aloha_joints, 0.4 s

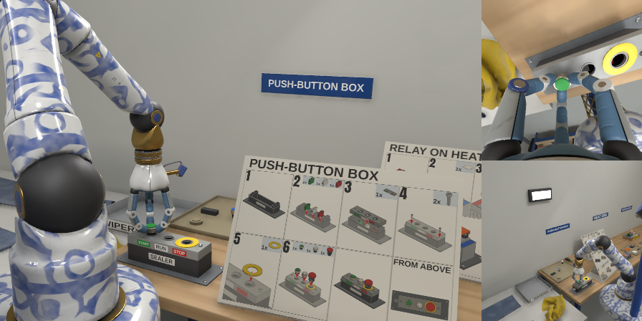R joints -60 35 -56 121 41 45 124, 431 91 86, 0 -1 -100, -83 -56 1, 22, tips 0 -19 146, 17 10 146, -16 9 146. Torso joints 581. Base. Camera -391 -416 468, 92 33 -23, 34 -94 3
[-1.046, 0.613, -0.975, 2.117, 0.712, 0.793, 2.172, 0.16, 0.000, -0.019, 0.146, 0.017, 0.010, 0.146, -0.016, 0.009, 0.146, 0.581, 0.000, 0.000, 0.000]

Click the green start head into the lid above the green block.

[-1.020, 0.635, -0.944, 2.120, 0.741, 0.770, 2.150, 0.16, 0.000, 0.013, 0.126, -0.022, -0.013, 0.112, 0.021, -0.012, 0.114, 0.581, 0.000, 0.000, 0.000]
